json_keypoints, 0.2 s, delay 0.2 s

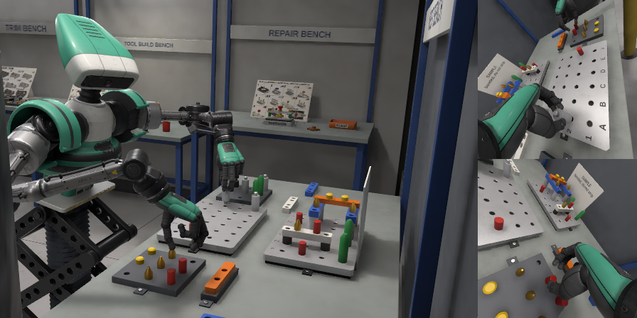R 548 -331 58, -1 0 -100, 86 51 -1, 32, tips 15 23 124, 24 70 125, 6 71 125, -10 40 66, -21 39 60. L 502 92 73, 1 0 -100, -60 80 0, 17, tips 15 -31 124, 23 -62 125, 6 -64 125, -10 -43 56, -22 -42 51. Base. Camera 953 -1227 504, -29 93 -24, 95 30 4
{"right": {"points": [550.0, -331.8, 178.1, 526.0, -344.5, 58.4, 570.7, -318.2, 57.9], "thumb": [14.6, 23.5, 124.2], "index": [23.6, 70.3, 125.2], "middle": [5.9, 70.5, 125.2], "ring": [-9.7, 40.0, 66.2], "little": [-21.1, 39.3, 59.6]}, "left": {"points": [501.0, 91.9, 192.6, 490.8, 107.0, 72.5, 513.1, 77.4, 72.6], "thumb": [15.0, -30.6, 124.0], "index": [23.4, -61.7, 125.1], "middle": [6.1, -63.6, 125.3], "ring": [-10.1, -43.1, 55.9], "little": [-21.8, -41.9, 51.1]}, "base": [0.0, 0.0, 0.000]}

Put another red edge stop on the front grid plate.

{"right": {"points": [554.4, -346.0, 146.9, 530.1, -358.5, 27.2, 575.2, -332.5, 26.6], "thumb": [14.8, 23.4, 124.2], "index": [23.6, 70.4, 125.1], "middle": [5.8, 70.6, 125.1], "ring": [-9.8, 39.9, 66.2], "little": [-20.8, 39.4, 59.7]}, "left": {"points": [501.3, 91.9, 193.2, 495.5, 101.1, 73.2, 508.9, 83.3, 73.2], "thumb": [16.0, -45.6, 119.8], "index": [22.2, -54.4, 122.9], "middle": [5.9, -55.0, 122.1], "ring": [-10.2, -43.4, 55.8], "little": [-21.4, -41.6, 51.3]}}
